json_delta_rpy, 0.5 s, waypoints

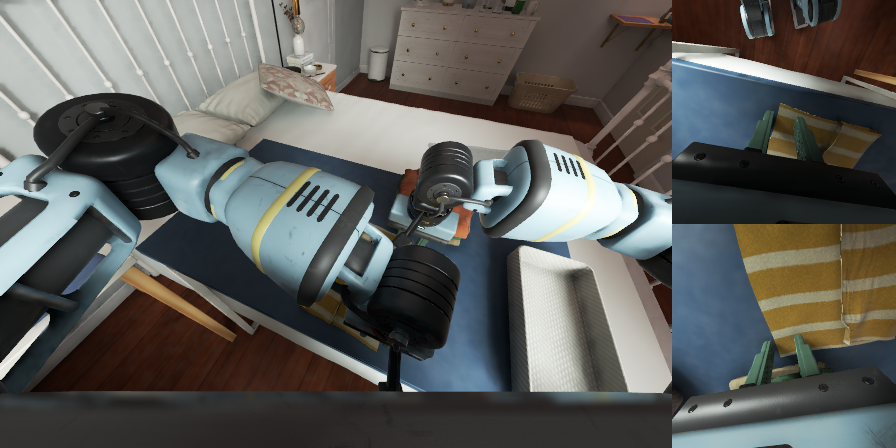R 485 -158 818, 10 -2 -99, 43 90 2, 30. L 301 -68 817, 5 2 -100, 41 91 4, 30. Base. Head 0 52. Camera 213 0 1230, 62 0 -78, 0 -100 0

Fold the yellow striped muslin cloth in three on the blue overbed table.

{"right": {"position": {"x": 0.3, "y": 0.0, "z": -6.6}}, "left": {"position": {"x": 1.0, "y": 0.0, "z": -5.0}}, "base": {"forward": 0.2, "left": -0.2, "turn_left": 0.0}}
